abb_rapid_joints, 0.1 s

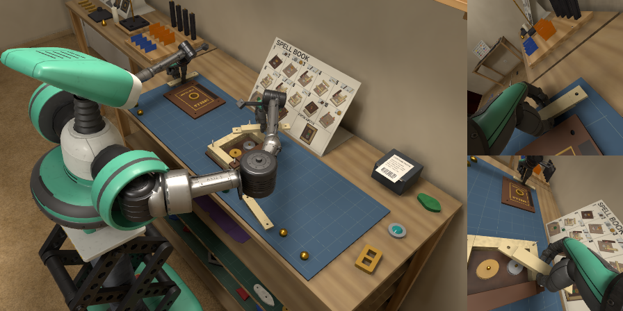R joints 95 30 -90 75 98 -53 -15, 609 -38 122, 1 0 -100, 55 83 1, 24, tips 15 27 124, 24 66 125, 7 66 125, -10 41 62, -22 40 56. L joints 69 28 -29 35 2 -88 82, 625 517 27, -1 1 -100, 0 -100 -1, 25, tips 15 -26 124, 24 -66 125, 7 -66 126, -10 -40 63, -21 -39 57. Torso joints 258. Base. Camera -193 -859 1081, 46 56 -70, 77 -63 0
T_ROB_R: MoveAbsJ [95.4,30.3,-90.4,75.0,98.2,-52.5,-14.9], vmax, fine, tool0;
T_ROB_R: g_MoveTo 24.4;
T_ROB_R: Set_thumb [15.0,26.8,124.2];
T_ROB_R: Set_index [23.9,66.1,125.2];
T_ROB_R: Set_middle [6.7,66.3,125.0];
T_ROB_R: Set_ring [-10.4,40.6,61.6];
T_ROB_R: Set_little [-21.6,40.1,55.6];
T_ROB_L: MoveAbsJ [68.9,28.3,-29.3,34.8,1.7,-87.6,81.7], vmax, fine, tool0;
T_ROB_L: g_MoveTo 25.0;
T_ROB_L: Set_thumb [15.0,-26.2,124.4];
T_ROB_L: Set_index [23.9,-66.1,125.2];
T_ROB_L: Set_middle [6.5,-66.1,125.7];
T_ROB_L: Set_ring [-9.5,-40.4,62.8];
T_ROB_L: Set_little [-21.2,-39.4,56.9];
Set_torso [257.8];
Set_base [0.0,0.0,0.0];

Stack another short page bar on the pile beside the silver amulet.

T_ROB_R: MoveAbsJ [92.6,25.8,-86.2,73.6,104.3,-57.8,-30.3], vmax, fine, tool0;
T_ROB_R: g_MoveTo 9.3;
T_ROB_R: Set_thumb [15.0,30.1,123.4];
T_ROB_R: Set_index [23.5,63.6,124.5];
T_ROB_R: Set_middle [6.6,64.7,124.2];
T_ROB_R: Set_ring [-10.5,40.6,61.6];
T_ROB_R: Set_little [-21.2,40.1,55.5];
T_ROB_L: g_MoveTo 10.0;
T_ROB_L: Set_thumb [15.8,-30.6,123.4];
T_ROB_L: Set_index [23.8,-64.8,124.8];
T_ROB_L: Set_middle [5.7,-63.7,125.2];
T_ROB_L: Set_ring [-9.6,-40.5,62.7];
T_ROB_L: Set_little [-21.1,-39.4,55.9];
Set_base [-0.1,0.0,0.0];
